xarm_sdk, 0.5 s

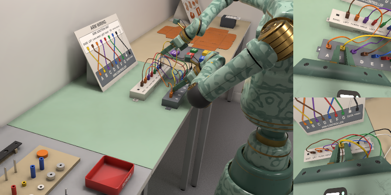R 564 -209 158, 71 1 -71, 0 -100 0, 15. L 436 -28 71, 70 1 -71, 1 -100 -1, 15. Base. Camera 80 1361 729, 30 -84 -45, -93 -37 7
right.set_servo_cartesian([564.4, -209.0, 158.4, -179.7, -45.1, 0.0])
right.set_gripper_position(115)
left.set_servo_cartesian([435.9, -28.0, 71.0, -179.6, -44.5, 0.2])
left.set_gripper_position(115)
base.move(0.0, 0.0, 0.0)

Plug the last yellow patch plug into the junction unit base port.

right.set_gripper_position(0)
left.set_servo_cartesian([436.1, -27.8, 57.8, -179.6, -44.5, 0.2])
left.set_gripper_position(0)
base.move(0.0, -0.1, 0.0)
